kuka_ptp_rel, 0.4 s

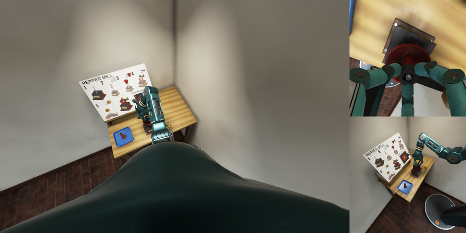R joints -11 31 74 41 -105 97, 516 151 157, -1 -2 -100, 27 -96 2, 22, tips 0 -19 152, 17 10 152, -17 10 152. Torso joints 836. Base. Camera 97 -6 874, 50 -4 -87, -8 -100 0

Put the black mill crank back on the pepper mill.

PTP_REL {A1 -0.18, A2 -0.87, A3 0.36, A4 -1.09, A5 1.21, A6 -1.72}
GRIP(7.3)
